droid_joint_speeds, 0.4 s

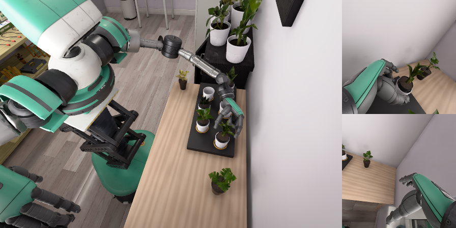R joints 78 109 -25 121 -72 85 -147, 372 -380 363, 2 14 -99, 99 -15 0, 96, tips 15 -12 123, 21 106 124, 4 106 125, -13 107 122, -28 104 102. L joints 74 41 -69 72 122 -36 10, 658 74 97, -14 -84 -53, -99 17 0, 48, tips 15 -3 125, 14 -90 126, 7 -43 73, -10 -41 61, -22 -41 57. Torso joints 187. Camera 645 -356 723, -30 54 -79, 91 40 -7

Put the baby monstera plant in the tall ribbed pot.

[0.00, 0.00, -0.01, 0.00, 0.00, 0.00, -0.01, 0.00, 0.000, 0.000, 0.000, 0.000, 0.000, 0.000, 0.000, 0.000, 0.000, 0.000, 0.000, 0.000, 0.000, 0.000, 0.000, 0.34, 0.29, -0.18, 0.35, -0.40, 0.12, 0.75, 0.50, 0.000, 0.000, 0.000, 0.000, 0.000, 0.000, 0.000, -0.001, 0.003, 0.000, 0.000, 0.007, 0.000, 0.001, 0.003, 0.000]
